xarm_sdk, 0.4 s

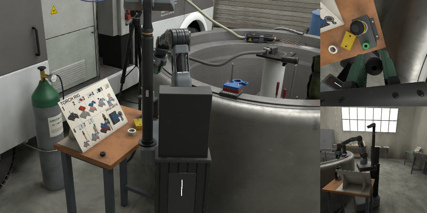R 498 136 1145, 19 20 -96, 79 -61 3, 29. Base. Camera -1694 105 1949, 90 0 -43, 1 -100 1
arm.set_servo_cartesian([498.3, 136.3, 1145.2, 178.5, -15.9, 52.9])
arm.set_gripper_position(261)
base.move(0.0, 0.0, 0.0)

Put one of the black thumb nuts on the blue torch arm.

arm.set_servo_cartesian([468.2, 39.9, 1175.6, 179.3, -14.2, 68.3])
arm.set_gripper_position(0)
